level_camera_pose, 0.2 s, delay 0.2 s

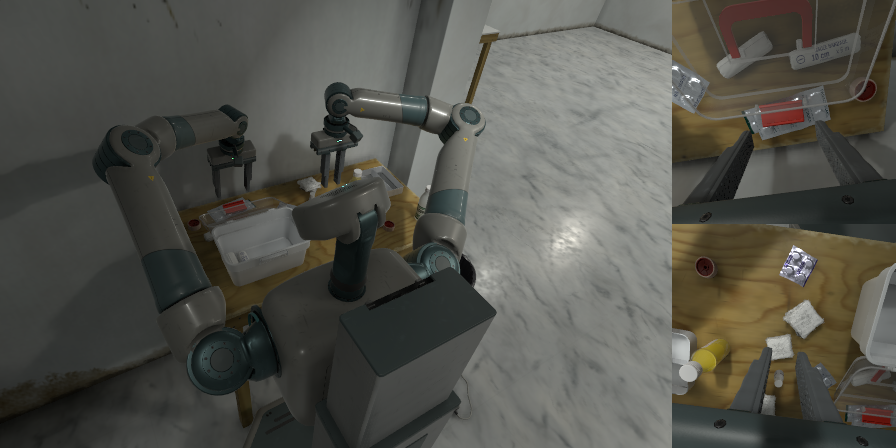R 48 736 1006, 0 100 0, -87 0 -50, 31. L -251 808 1025, -9 98 15, -87 0 -50, 80. Base. Camera 903, 6 67 74, 100 -9 0
R512684501500600500413500450031 L437702506491598515413500450080 B500500500

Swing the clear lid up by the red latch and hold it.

L436717508491598515413500450080
